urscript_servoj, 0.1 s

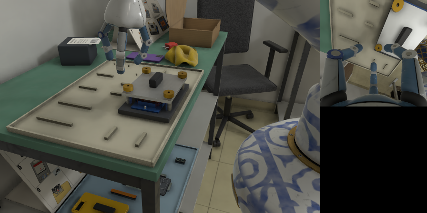R joints -30 61 -94 110 70 77 125, 465 -216 994, 16 -9 -98, -89 42 -18, 58, tips 0 -38 146, 32 18 147, -32 18 147. Torso joints 535. Base. Camera 326 355 1208, 8 -86 -51, -100 -9 -1
servoj([-0.5313, 1.0670, -1.6348, 1.9185, 1.2138, 1.3428, 2.1843])
rq_move(151)
set_thumb([0.000, -0.038, 0.146])
set_index([0.032, 0.018, 0.147])
set_middle([-0.032, 0.018, 0.147])
set_torso([0.535])
set_base([0.000, 0.000, 0.0000])

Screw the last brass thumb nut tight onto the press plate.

servoj([-0.6442, 0.9967, -1.6830, 2.0774, 1.3758, 1.1480, 1.7741])
rq_move(123)
set_thumb([0.000, -0.045, 0.146])
set_index([0.039, 0.023, 0.147])
set_middle([-0.039, 0.023, 0.147])
set_base([0.000, 0.000, -0.0001])
